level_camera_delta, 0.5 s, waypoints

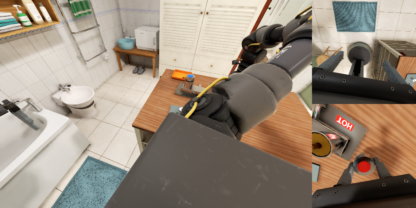R 461 441 549, 1 100 0, 94 -1 35, 55. L -354 259 121, 0 100 0, 52 0 86, 110. Base. Head -59 46. Camera 544, 0 72 70, 100 0 0

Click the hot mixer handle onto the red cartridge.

R408436533500500501490 L500500500 B500500500
